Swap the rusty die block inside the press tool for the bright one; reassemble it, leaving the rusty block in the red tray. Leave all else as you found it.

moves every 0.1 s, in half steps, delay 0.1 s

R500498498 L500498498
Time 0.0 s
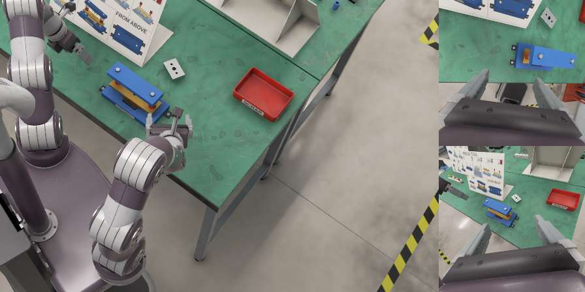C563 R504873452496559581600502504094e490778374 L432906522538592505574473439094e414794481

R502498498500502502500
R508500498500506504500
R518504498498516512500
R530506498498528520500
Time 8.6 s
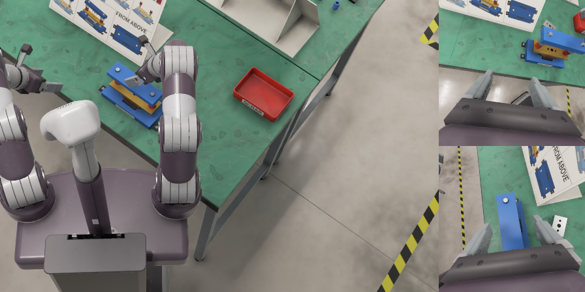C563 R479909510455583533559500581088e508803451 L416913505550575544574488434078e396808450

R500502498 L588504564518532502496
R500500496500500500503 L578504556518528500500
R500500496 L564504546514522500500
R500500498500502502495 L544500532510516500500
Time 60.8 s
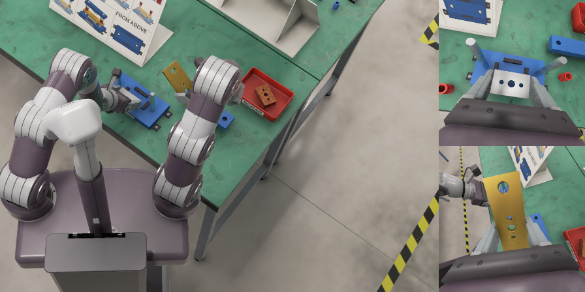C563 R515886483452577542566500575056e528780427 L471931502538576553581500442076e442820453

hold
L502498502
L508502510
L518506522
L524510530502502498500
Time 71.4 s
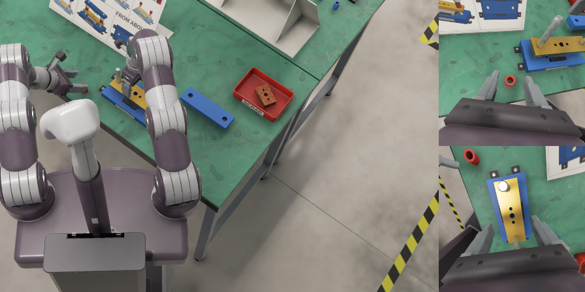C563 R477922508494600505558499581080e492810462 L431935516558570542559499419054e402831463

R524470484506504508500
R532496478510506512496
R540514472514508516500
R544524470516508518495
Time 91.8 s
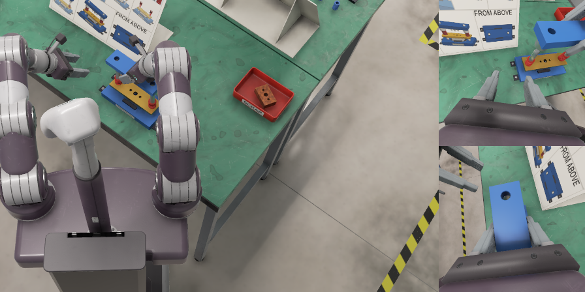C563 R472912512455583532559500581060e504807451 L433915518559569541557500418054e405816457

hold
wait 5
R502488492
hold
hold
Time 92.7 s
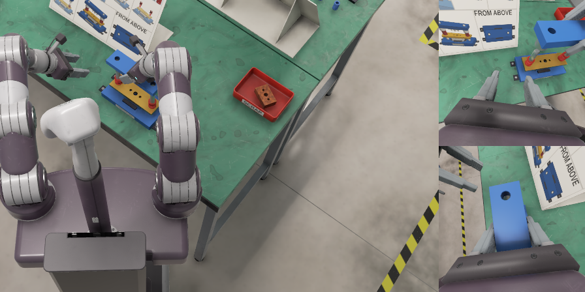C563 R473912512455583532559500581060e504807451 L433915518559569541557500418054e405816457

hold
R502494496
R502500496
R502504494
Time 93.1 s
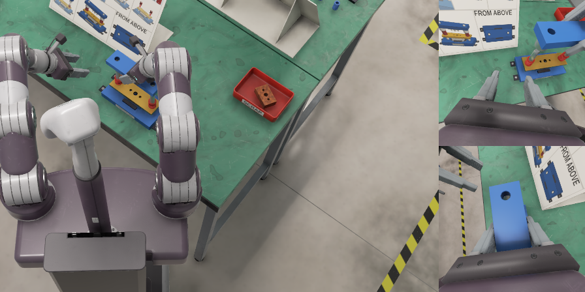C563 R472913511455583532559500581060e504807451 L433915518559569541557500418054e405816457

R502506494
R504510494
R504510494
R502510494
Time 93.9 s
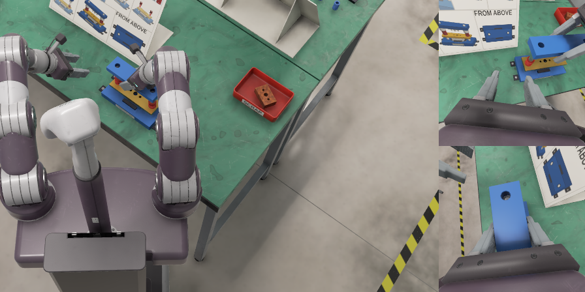C563 R472924511455583532559500581060e503816455 L433915518559569541557500418054e405816457

R504516494
R502508494
R502502494
hold
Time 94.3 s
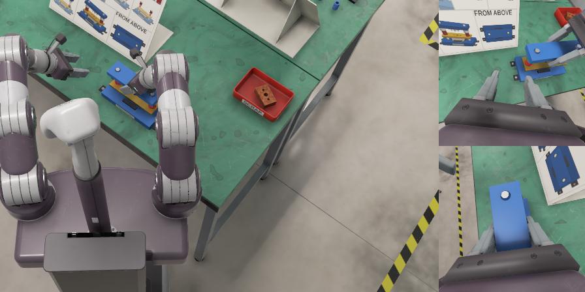C563 R472929511455583532559500581060e503820456 L433915518559569541557500418054e405816457

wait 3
R502492496
hold
hold
R502488496
hold
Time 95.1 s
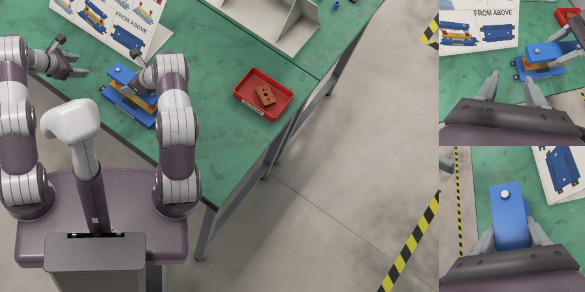C563 R472929511455584532559500581060e503820456 L433915518559569541557500418054e405816457

hold
hold
R500498496500500500530
hold
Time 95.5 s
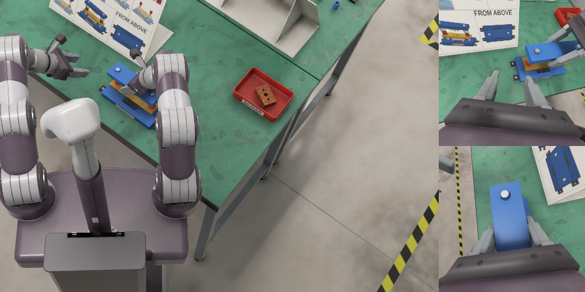C563 R472928512455583533559500581081e503820456 L433915518559569541557500418054e405816457

R502506492
hold
hold
hold
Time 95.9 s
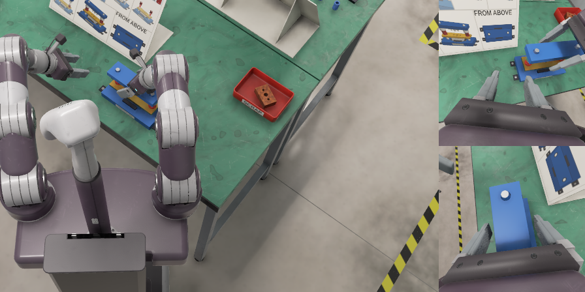C563 R472929512455583532559500581090e503821457 L433915518559569541557500418054e405816457

R502496494 L500496496
R506488492 L500494492
R510476490 L502492486
R516462482 L502490478
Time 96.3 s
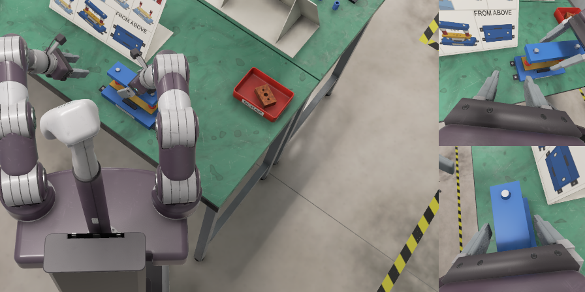C563 R473927511455584532559500581090e504818455 L433915516559569541557500418054e405815457

R522450468 L504486470
R524442450 L504482460
R524438434 L504478454
R522440424 L504478452
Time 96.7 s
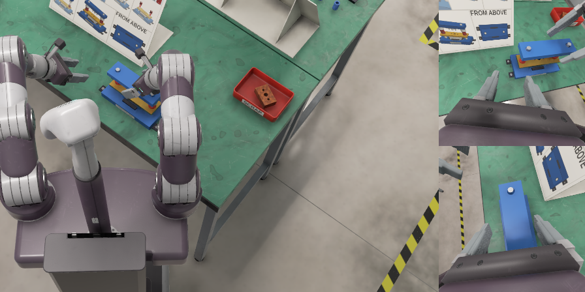C563 R478915501455583533559500581090e507806446 L434912509559569541557500418054e405810453

R518448426 L504480456
R514458436 L502484462
R510468450 L502488472
R506478466 L502492482
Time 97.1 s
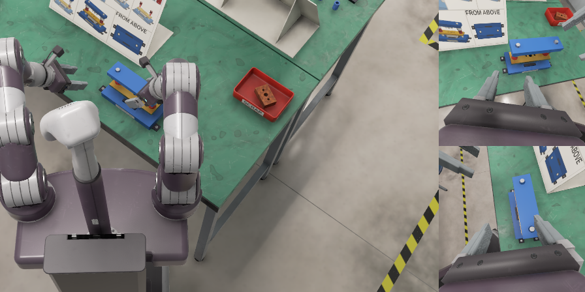C563 R482905488455583533559500581090e509797434 L434908501559569541557500418054e405805449

R504488480 L502494490
R502494490
hold
hold
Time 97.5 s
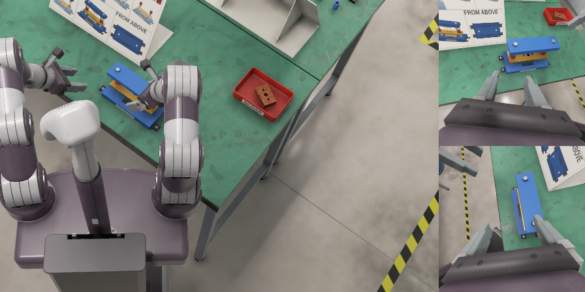C563 R482904486455583532559500581090e510795432 L435908500559569541557500418054e405804448

hold
hold
hold
hold
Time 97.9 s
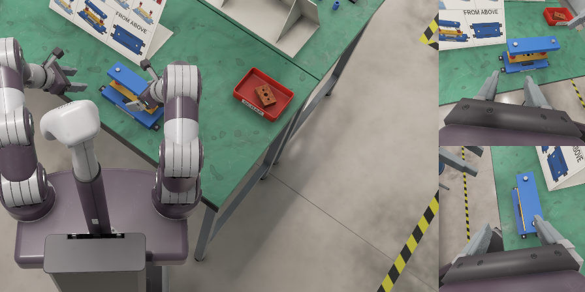C563 R482904486455584532559500581090e510795432 L435908500559569541557500418054e405804448

hold
hold
hold
hold
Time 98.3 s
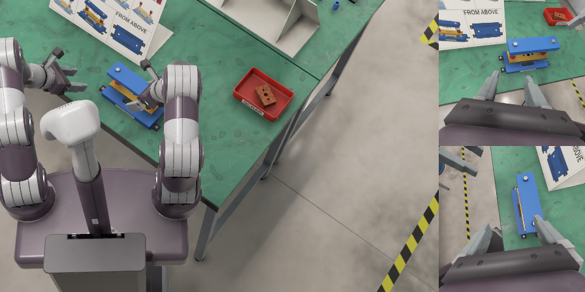C563 R482904486455584532559500581090e510795432 L435908500559569541557500418054e405804448

done
